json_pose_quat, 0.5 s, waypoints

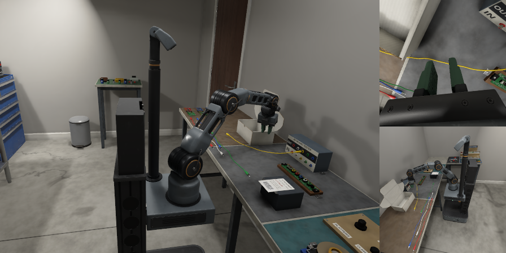R 579 259 131, 19 16 -97, 67 -75 1, 24. Base. Camera -145 -886 598, 22 91 -35, 98 -21 6
{"arm": {"position": [0.579, 0.259, 0.131], "rotation": [0.040, -0.927, -0.354, -0.116], "gripper": 0.024}, "base": [0.000, 0.000, 0.000]}

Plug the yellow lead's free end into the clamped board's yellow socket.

{"arm": {"position": [0.510, 0.395, 0.127], "rotation": [0.072, -0.786, -0.605, -0.100]}}
